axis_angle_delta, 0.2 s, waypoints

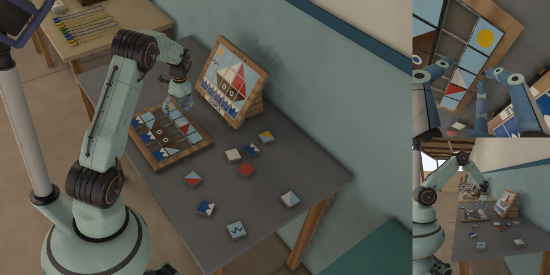R 512 154 61, 0 1 -100, 94 -34 0, 50, tips 0 -64 147, 15 9 147, -15 9 147. Base. Camera -298 -577 1074, 54 40 -74, 60 -80 1

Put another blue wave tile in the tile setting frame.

position: -0.3 -3.2 0.4; rotation: -1.00 -0.04 -0.04 0.9; gripper: 5.0; thumb: 0.0 -0.1 0.0; index: 0.0 0.0 0.1; middle: -0.1 0.0 0.0
base: 0.0 0.0 0.0
